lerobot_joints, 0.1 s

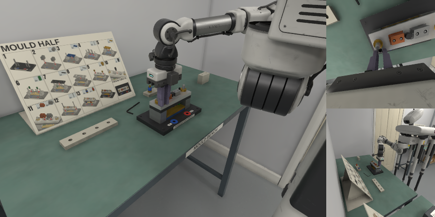R joints 75 103 -85 140 -78 83 67, 547 -17 101, 1 0 -100, -2 -100 0, 14. Torso joints 672. Base. Camera 137 403 418, 60 -62 -51, -70 -71 4
{"j1.pos": 75.1, "j2.pos": 103.4, "j3.pos": -84.5, "j4.pos": 140.4, "j5.pos": -77.5, "j6.pos": 82.9, "j7.pos": 66.6, "grip.pos": 12, "t1.pos": 672.5, "forward.pos": 0.0, "left.pos": 0.0, "turn_left.pos": 0.0}

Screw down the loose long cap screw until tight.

{"j1.pos": 75.4, "j2.pos": 100.7, "j3.pos": -83.7, "j4.pos": 140.2, "j5.pos": -78.4, "j6.pos": 85.4, "j7.pos": 38.1, "grip.pos": 12, "t1.pos": 672.5, "forward.pos": 0.1, "left.pos": 0.0, "turn_left.pos": 0.0}
